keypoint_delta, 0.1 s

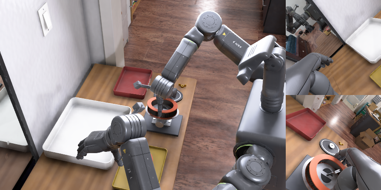R 71 1033 1038, 0 100 0, 25 0 97, 92, tips 15 -10 123, 21 96 125, 4 96 125, -12 93 121, -27 93 107. L -133 839 622, 0 100 0, 91 0 -42, 96, tips 15 12 123, 21 -106 124, 4 -106 125, -13 -107 122, -28 -104 102. Base. Camera 1153, -1 68 73, 100 1 0

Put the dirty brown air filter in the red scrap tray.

R500500500504501515496501484t500514504i500489500m500494500r500498500l500499501 L500500500 B500500500
